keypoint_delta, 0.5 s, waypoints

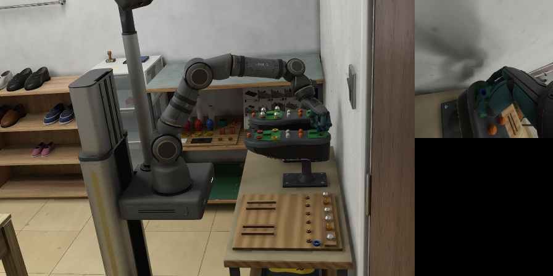R 302 616 1470, 1 100 -2, 51 -2 -86, 8, tips 15 25 90, 15 52 92, 6 38 54. Base. Camera 790, -4 38 92, 99 11 0

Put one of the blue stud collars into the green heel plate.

R500501501502499497497499505t500502499i501496499m500500500 B500500500
